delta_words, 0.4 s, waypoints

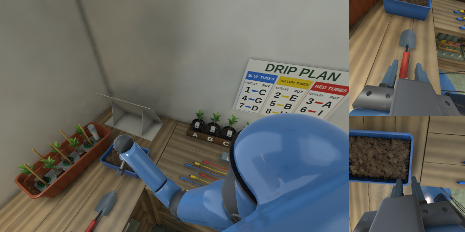R -197 707 407, 1 98 21, 100 1 -9, 24. L -396 765 100, 28 62 73, 94 0 -35, 44. Base. Camera 847, 0 68 73, 100 0 0

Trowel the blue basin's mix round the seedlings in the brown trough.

R right 15 down 23 away 18 tipnear 2 cw 15 L right 0 B500500500
